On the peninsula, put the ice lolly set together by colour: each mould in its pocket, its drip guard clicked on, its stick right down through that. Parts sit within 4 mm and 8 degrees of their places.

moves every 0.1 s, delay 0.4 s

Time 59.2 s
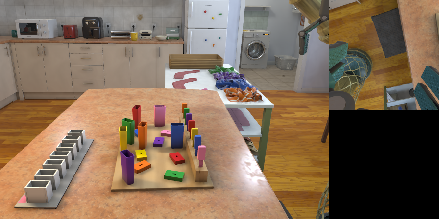C519 R598523423500600499416500554112e593455542

B557499472
B561498470
B564498468
B565498469
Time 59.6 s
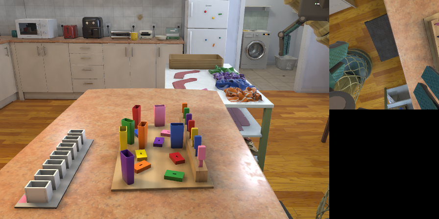C519 R582524418500600499419501559112e586455538

R500500500 B565498469
B564498469
B561498471
B557498473
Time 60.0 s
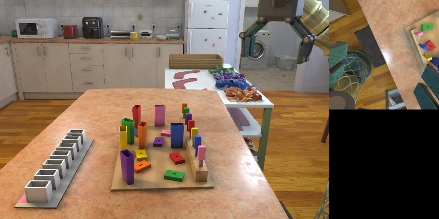C519 R557524412500600499425501566112e572455532

B550499476
B543499480
B535499483
R502498500 B527499488
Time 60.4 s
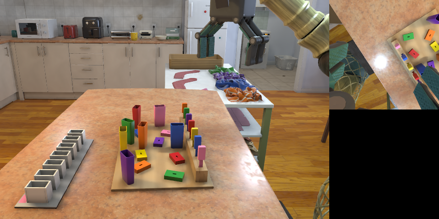C519 R530524408500600499432501573112e557455526

B517500493
B507500497
hold
hold
